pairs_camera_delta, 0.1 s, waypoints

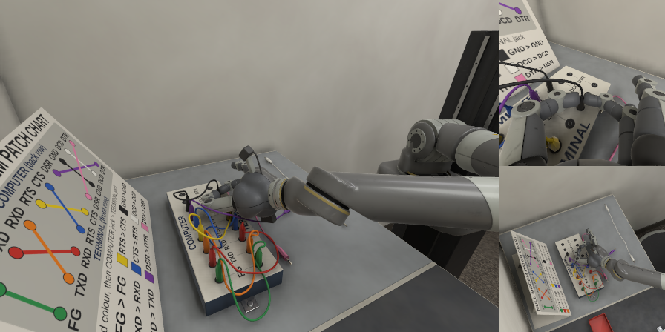R -80 63 594, -75 5 65, 59 -39 71, 3, tips 0 -15 156, 30 97 175, 0 12 158, -30 98 175. Base. Camera 1213, 1 -89 -46

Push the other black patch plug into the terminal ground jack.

position x=+0 y=+5 z=+3 rotation rx=+0.0 ry=+0.5 rz=-0.1 grip=-3 thumb thumb_x=+0 thumb_y=+4 thumb_z=-3 index index_x=+0 index_y=+16 index_z=-9 middle middle_x=+0 middle_y=-8 middle_z=-5 ring ring_x=+0 ring_y=+16 ring_z=-10 | base forward=+0 left=+0 turn_left=+0.0
